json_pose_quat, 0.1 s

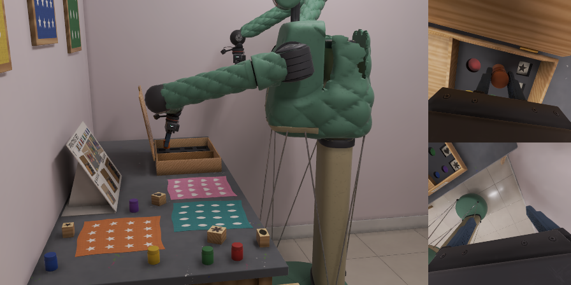R 322 -587 393, 0 0 -100, 0 -100 0, 110. L 681 -255 72, 25 7 -97, 25 -97 0, 32. Base. Camera 223 1929 635, 9 -97 -24, -100 -9 -1
{"right": {"position": [0.322, -0.587, 0.393], "rotation": [0.001, -1.000, 0.000, 0.001], "gripper": 0.110}, "left": {"position": [0.681, -0.255, 0.072], "rotation": [0.019, -0.983, -0.124, -0.131], "gripper": 0.032}, "base": [0.000, 0.000, 0.000]}

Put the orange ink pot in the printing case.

{"right": {"rotation": [0.001, -1.000, 0.000, 0.000]}, "left": {"position": [0.680, -0.254, 0.068], "gripper": 0.022}}
